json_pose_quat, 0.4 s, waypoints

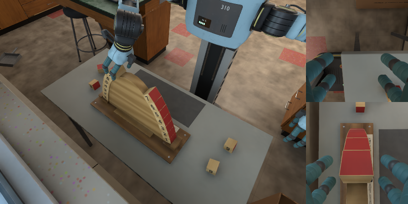R 569 -163 1064, 0 -38 -92, -100 0 0, 68, tips 18 -42 131, 19 42 131, -19 41 131, -19 -41 131. L 302 498 890, 0 0 -100, 100 -2 0, 67, tips 18 42 131, 19 -42 131, -19 -42 131, -19 41 131. Base. Camera 893 265 1520, -48 -38 -79, -62 79 -1
{"right": {"position": [0.569, -0.163, 1.064], "rotation": [0.139, 0.694, -0.693, 0.136], "gripper": 0.068, "thumb": [0.018, -0.042, 0.131], "index": [0.019, 0.042, 0.131], "middle": [-0.019, 0.041, 0.131], "ring": [-0.019, -0.041, 0.131]}, "left": {"position": [0.302, 0.498, 0.890], "rotation": [0.001, -0.715, -0.699, 0.000], "gripper": 0.067, "thumb": [0.018, 0.042, 0.131], "index": [0.019, -0.042, 0.131], "middle": [-0.019, -0.042, 0.131], "ring": [-0.019, 0.041, 0.131]}, "base": [0.000, 0.000, 0.000]}

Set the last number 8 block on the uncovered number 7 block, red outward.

{"right": {"position": [0.569, -0.145, 1.128], "rotation": [0.139, 0.694, -0.693, 0.137], "middle": [-0.019, 0.042, 0.131], "ring": [-0.019, -0.042, 0.131]}, "left": {"position": [0.302, 0.499, 0.890], "ring": [-0.019, 0.042, 0.131]}}
